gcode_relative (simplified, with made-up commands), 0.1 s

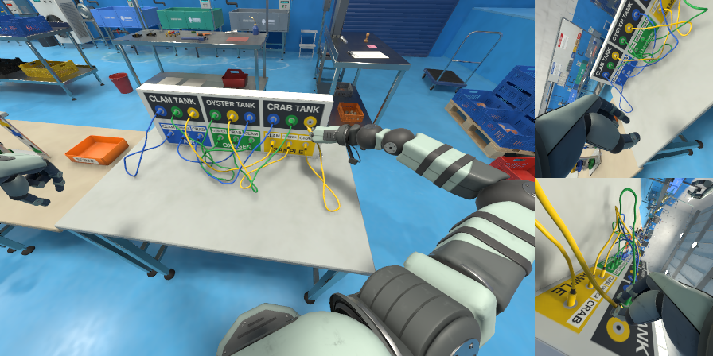R 581 -400 967, 84 -19 -50, 27 96 8, 0, tips 10 30 105, 18 44 106, 6 38 53, -8 36 47. L 474 279 1081, 9 18 -98, -91 42 -1, 11, tips 13 -23 104, 13 -56 105, 6 -36 63, -8 -34 56. Base. Head -22 48. Camera 126 -31 1358, 62 -25 -75, -37 -93 0

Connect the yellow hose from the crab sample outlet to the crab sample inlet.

T1 G91 G1 X0.1 Y-0.7 Z-0.2 A0.2 B0.5 C-1.0 S0.0
T2 G91 G1 X0.0 Y0.0 Z0.0 A0.0 B0.0 C0.0 S11.0
